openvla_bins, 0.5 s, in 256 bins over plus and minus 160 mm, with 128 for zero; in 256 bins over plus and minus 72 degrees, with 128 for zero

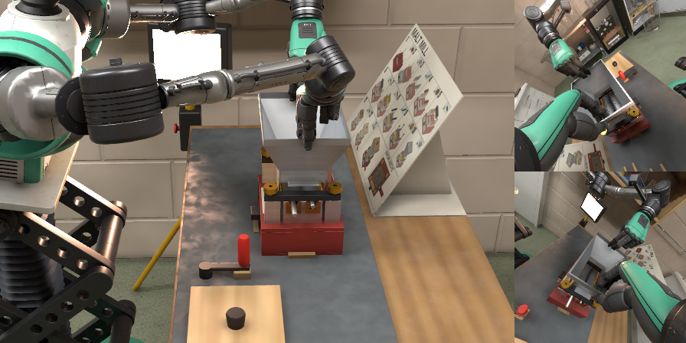R 85 -52 1343, -2 84 55, -3 -55 84, 0, tips 14 41 124, 23 53 126, 6 54 125, -10 43 56, -22 42 51. L 79 -152 1513, -2 87 49, -3 -49 87, 0, tips 16 -41 124, 26 -53 126, 9 -53 125, -10 -43 56, -22 -41 51. Base. Camera 858, 0 -87 -49

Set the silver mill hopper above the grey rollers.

128 131 128 128 128 128 0 128 128 128 128 128 128 128 128 128 128 128 128 128 128 128 127 131 129 128 128 128 0 128 128 128 128 128 128 128 129 127 128 128 128 128 128 128 128 128 128
